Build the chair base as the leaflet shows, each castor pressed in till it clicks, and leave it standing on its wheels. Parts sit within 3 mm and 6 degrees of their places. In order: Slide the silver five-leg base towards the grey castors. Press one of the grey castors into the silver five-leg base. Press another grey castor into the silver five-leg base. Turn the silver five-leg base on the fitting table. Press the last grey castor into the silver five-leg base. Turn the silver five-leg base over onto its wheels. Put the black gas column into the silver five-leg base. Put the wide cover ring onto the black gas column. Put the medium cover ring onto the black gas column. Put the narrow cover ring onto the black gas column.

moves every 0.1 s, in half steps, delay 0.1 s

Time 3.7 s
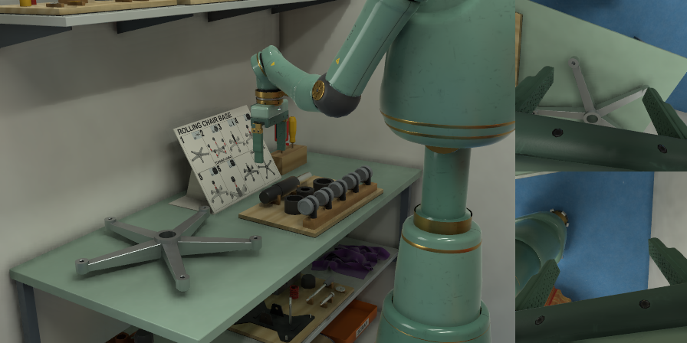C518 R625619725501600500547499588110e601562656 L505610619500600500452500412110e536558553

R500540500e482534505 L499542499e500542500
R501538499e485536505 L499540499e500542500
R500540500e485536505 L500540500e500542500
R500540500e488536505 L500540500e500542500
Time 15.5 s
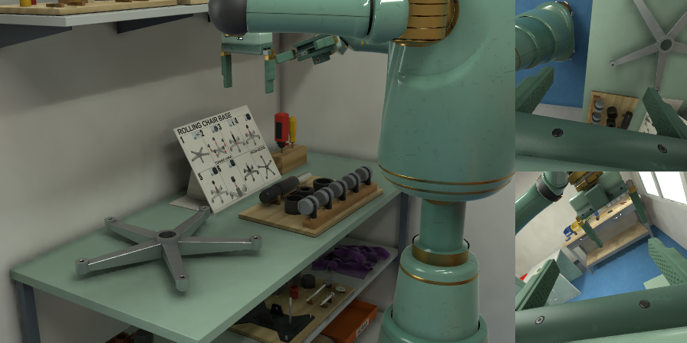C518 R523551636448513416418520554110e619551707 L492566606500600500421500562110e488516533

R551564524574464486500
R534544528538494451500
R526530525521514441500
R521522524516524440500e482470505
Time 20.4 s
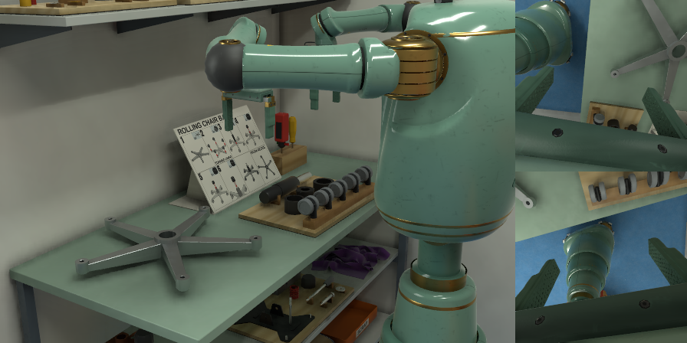C518 R544592681500600500558500581110e608535714 L492592606500600500421500562110e485541534

R503536500e499538504 L501536499e494538500
R501532499e499534504 L500534500e494536500
R500534500e497534503 L500534500e493536502
R500540500e496542504 L501540499e493542502
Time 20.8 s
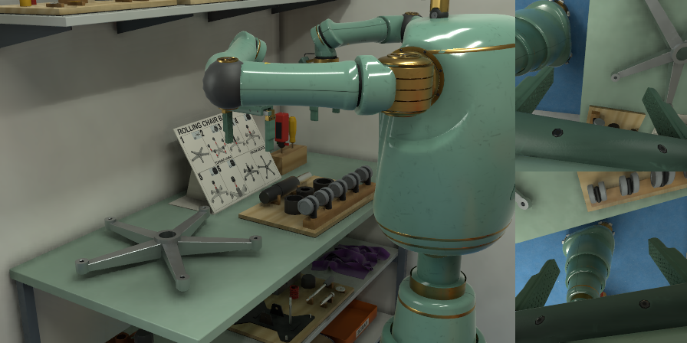C518 R544600681500600500558500581110e608543715 L491600606500600500421500562110e484549534

R500538500e496542504 L501538499e493542502
R500534500e496536504 L500532500e493536502
R501538499e496538504 L500538500e493538502
R501536499e496536504 L501538499e493538502
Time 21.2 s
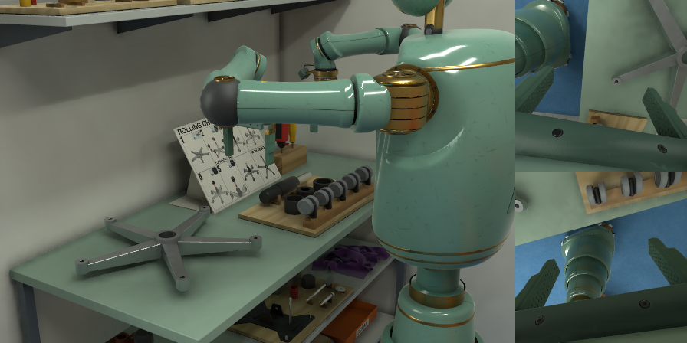C518 R544608681500600500558500581110e607551716 L491608606500600500421500562110e483557534

R500532500e496534504 L501534499e493536502
R500534500e496534504 L500532500e492536503
R501536499e498538506 L501536501e492540503
R503534500e498536506 L501534501e492538503
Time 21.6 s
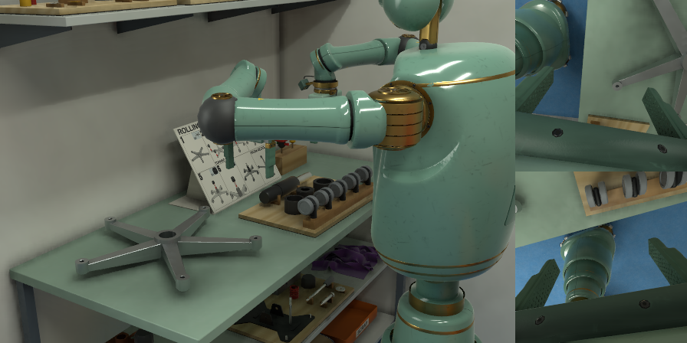C518 R544616681500600500558500581110e607559717 L491616606500600500421500562110e481565534

R501536501e498538506 L500536500e490538502
R500540500e495542506 L501538499e489542501
R500540500e493544507 L501540499499500499500e487546502
R501544499e493546507 L500544500e487548502
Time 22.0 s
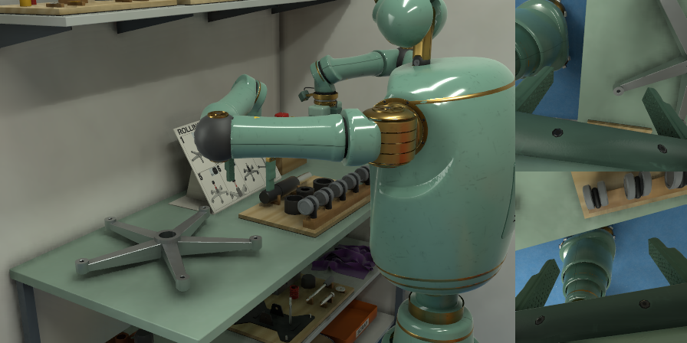C518 R544624681500600500558500581110e606567718 L492624606500600500421500562110e479574535

R501544499e493548507 L500546500e487550502
R501542499e493546507 L501542499e489548501
R501538499e495542506 L501538499e489542501
R501536499e495538506 L501536499e489540501
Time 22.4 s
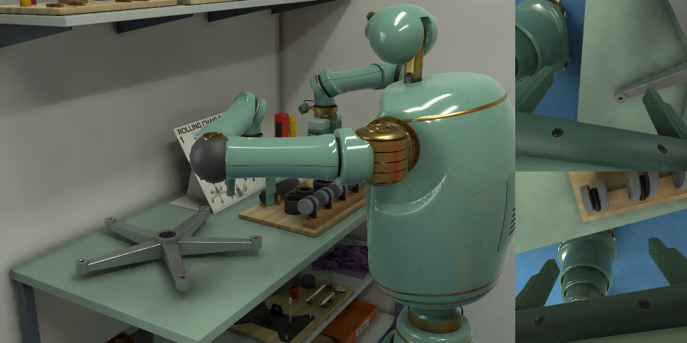C518 R544633681500600500558500581110e605577720 L492634606500600499421501562110e476584535

R501536499e495538506 L501534499e487540502
R501534499e496538507 L500532500e487540502
R500528500e496536507 L500528500e487536502
R503518500e498530506 L503520500501500501500e489528503
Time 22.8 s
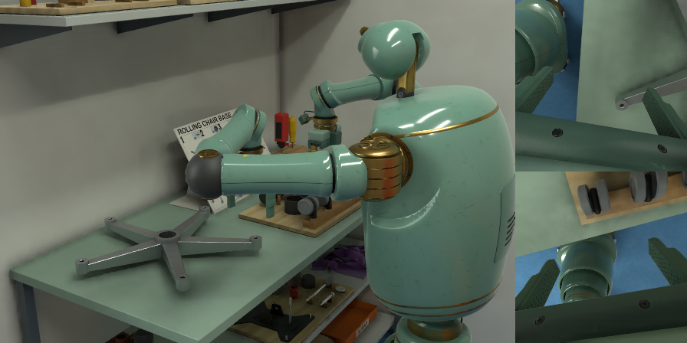C518 R544641681500600500558500581110e604585721 L491641606501600499421501562110e474593536

R503510500 L504510498e493518502
Le497506500
R501500499501500501500
hold
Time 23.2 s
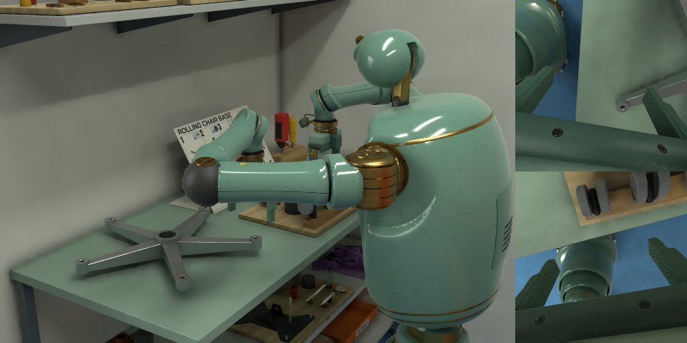C518 R544643681500600500558500581110e604589722 L492642606500600500421500562110e472596536

L500502500
hold
R497504500500500500492 L497502503500500500495
R489514506 L486502509
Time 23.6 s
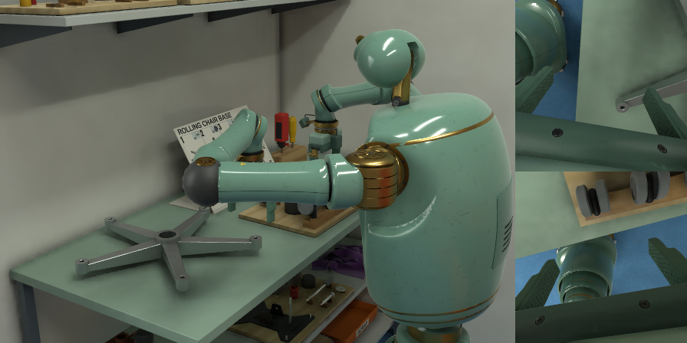C518 R545643681500600500558500581108e604589722 L492643606500600500421500562110e472596536

R475530516500500500480 L469506520500500500490
R459552528 L444510536
R451566534500498500492 L426514550500500500489
R458558529 L420514554
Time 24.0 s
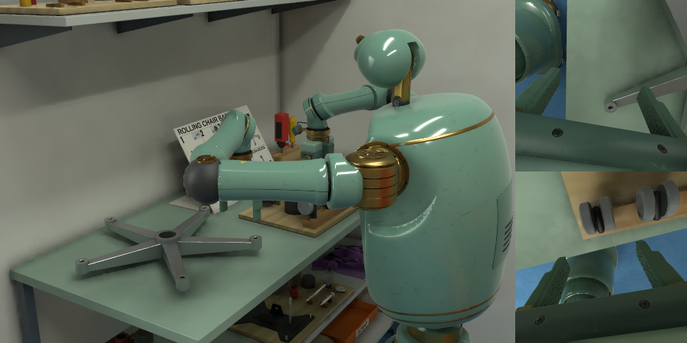C518 R538651685500600500558500581074e601593722 L483644612500600500421500562084e472596539

R470538519 L417514554501500501489
R486516509 L418514553
L418514553501500501488
R500500500 L418516556
